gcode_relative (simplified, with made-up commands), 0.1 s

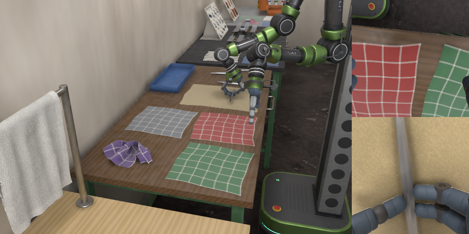R 447 -19 853, 2 0 -100, 100 -1 2, 7, tips 0 -12 128, 12 11 130, -12 11 130. L 310 440 983, 0 0 -100, 0 100 0, 126, tips 0 75 145, 12 -74 147, -12 -74 147. Base. Camera 252 1702 1585, 26 -86 -45, -96 -28 -3

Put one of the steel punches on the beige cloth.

T1 G91 G1 X0.0 Y0.0 Z0.0 A0.0 B0.0 C0.0 S0.0
